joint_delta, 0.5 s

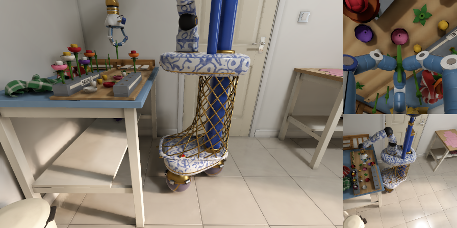R joints -62 30 -53 111 30 53 -22, 455 144 997, 1 0 -100, 96 28 1, 11, tips 0 -14 132, 11 6 132, -12 6 132. Torso joints 573. Base. Camera 167 1120 1015, -1 -92 -39, -100 1 1

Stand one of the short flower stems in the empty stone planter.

R328473507599505420609489t500504498i494497496m506497496 B500500500
